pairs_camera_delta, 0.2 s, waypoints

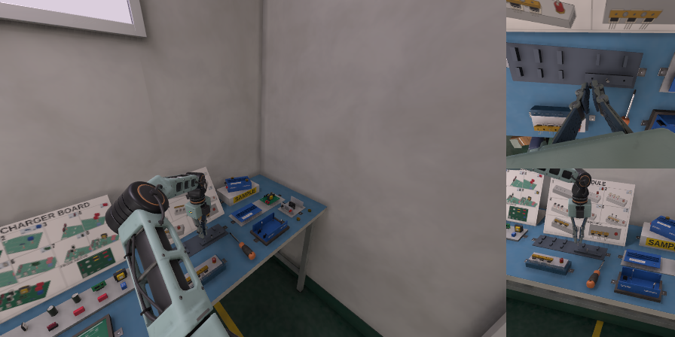R -237 301 870, 0 90 43, 48 -37 79, 8. Base. Camera 1568, 0 -91 -42

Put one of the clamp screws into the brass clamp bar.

position x=+0 y=-4 z=-14 rotation rx=+0.0 ry=-14.0 rz=-6.6 grip=-3 | base forward=+0 left=+0 turn_left=+0.0
